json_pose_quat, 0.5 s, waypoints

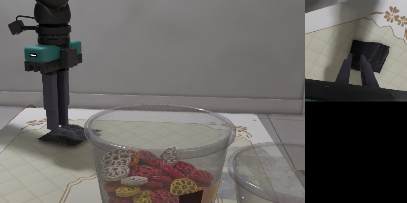R -4 -665 447, 1 0 -100, 100 6 1, 22. Camera -677 -1248 736, 85 45 -27, 47 -88 2
{"arm": {"position": [-0.004, -0.665, 0.447], "rotation": [0.002, 0.687, 0.727, 0.002], "gripper": 0.022}}

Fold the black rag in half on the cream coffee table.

{"arm": {"position": [-0.020, -0.670, 0.435], "rotation": [0.000, 0.700, 0.714, 0.001]}}
